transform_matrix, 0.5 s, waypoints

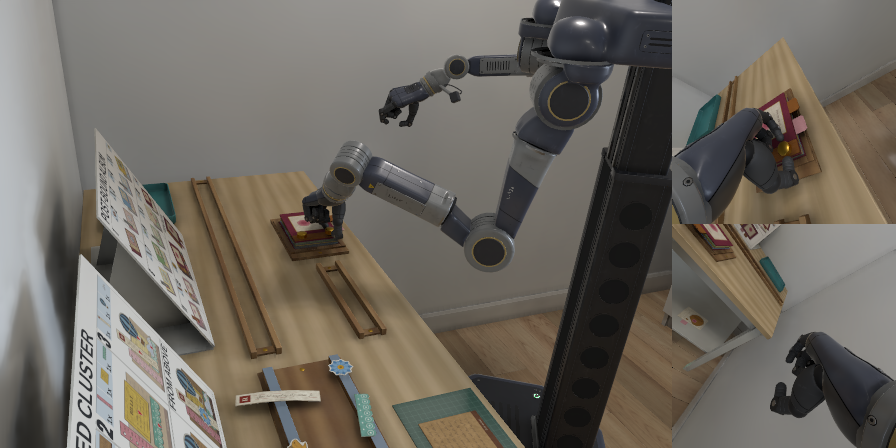R 436 -396 141, 33 -17 -93, 83 53 20, 20, tips 16 23 106, 17 72 107, 6 44 74, -10 40 66, -21 39 59. L 496 112 33, -1 0 -100, -64 76 1, 16, tips 18 -25 107, 18 -67 108, 7 -45 63, -10 -42 56, -22 -42 51. Base. Camera 235 1258 639, 19 -88 -44, -97 -23 4
right matrix: -0.454 0.827 0.332 0.436 0.833 0.526 -0.171 -0.396 -0.316 0.199 -0.928 0.141; gripper: 0.020; thumb: 0.016 0.023 0.106; index: 0.017 0.072 0.107; middle: 0.006 0.044 0.074; ring: -0.010 0.040 0.066; little: -0.021 0.039 0.059
left matrix: -0.764 -0.645 -0.006 0.496 -0.645 0.764 0.004 0.112 0.002 0.007 -1.000 0.033; gripper: 0.016; thumb: 0.018 -0.025 0.107; index: 0.018 -0.067 0.108; middle: 0.007 -0.045 0.063; ring: -0.010 -0.042 0.056; little: -0.022 -0.042 0.051
base: 0.000 0.000 0.000

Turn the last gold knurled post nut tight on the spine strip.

right matrix: -0.454 0.827 0.332 0.437 0.833 0.526 -0.170 -0.396 -0.316 0.199 -0.928 0.141; gripper: 0.019; index: 0.016 0.072 0.107; little: -0.021 0.039 0.060
left matrix: 0.133 -0.991 -0.006 0.493 -0.991 -0.133 0.003 0.113 -0.003 0.005 -1.000 0.033; gripper: 0.015; thumb: 0.018 -0.026 0.107; index: 0.018 -0.068 0.108; middle: 0.007 -0.044 0.073; ring: -0.010 -0.041 0.064; little: -0.022 -0.040 0.058
